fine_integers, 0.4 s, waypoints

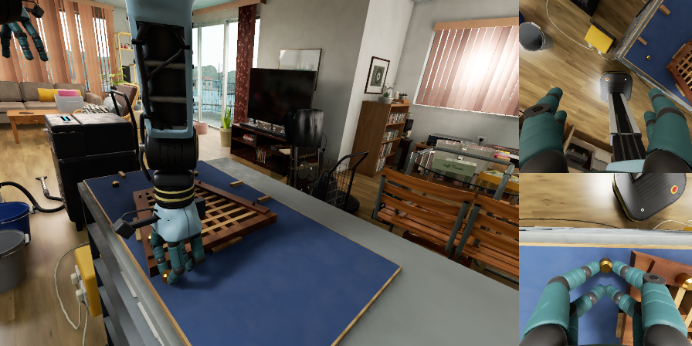R 150 -461 45, 0 0 -100, 52 86 0, 12, tips 19 -13 130, 19 15 131, -19 5 128, -19 -7 128. L 385 143 378, 0 0 -100, 0 -100 0, 112, tips 19 66 131, 19 -66 131, -19 -66 131, -19 66 131. Base. Camera -172 -666 372, 91 21 -35, 25 -97 8
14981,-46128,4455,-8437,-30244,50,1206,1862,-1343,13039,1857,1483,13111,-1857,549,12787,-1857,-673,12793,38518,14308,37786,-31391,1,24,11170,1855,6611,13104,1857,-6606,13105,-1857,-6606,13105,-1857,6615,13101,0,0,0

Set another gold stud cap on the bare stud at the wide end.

21094,-47306,8308,-5952,-30826,78,0,1857,-421,12653,1857,-112,12491,-1857,-76,12493,-1857,-86,12554,38506,14388,37785,-31407,0,6,11170,1855,6611,13104,1857,-6605,13105,-1857,-6606,13105,-1857,6615,13101,-4,-5,4
